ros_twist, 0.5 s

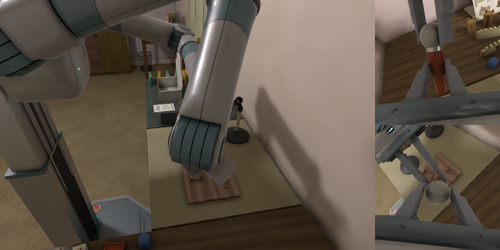R 452 -331 1083, 27 57 -77, 59 -73 -33, 58. L 469 -294 1038, -9 -80 -59, -96 23 -16, 32. Base. Camera 320 -722 1494, 16 80 -58, 98 -20 0

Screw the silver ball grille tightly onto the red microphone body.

right_twist: {linear: {x: 0.000, y: 0.000, z: 0.000}, angular: {x: -0.53, y: -1.11, z: 1.50}}
right_gripper: {position: 0.058}
left_twist: {linear: {x: 0.000, y: 0.000, z: 0.000}, angular: {x: 0.00, y: 0.00, z: 0.00}}
left_gripper: {position: 0.001}
cmd_vel: {linear: {x: 0.000, y: 0.000}, angular: {z: 0.000}}
